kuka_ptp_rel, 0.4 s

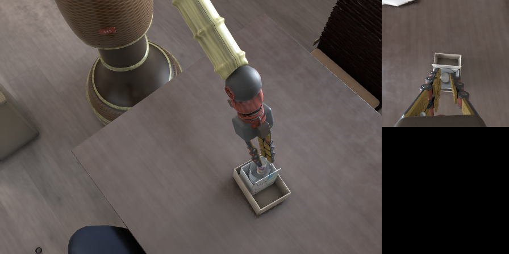R joints -29 53 13 51 1 39 -1, 824 439 222, 35 20 -92, 48 -88 -1, 20. Torso joints 287. Camera 1170 235 1271, -41 2 -91, 13 99 -4

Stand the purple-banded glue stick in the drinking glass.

PTP_REL {A1 0.04, A2 4.16, A3 0.40, A4 -2.33, A5 0.25, A6 -2.17, A7 -0.52}
GRIP(17.9)
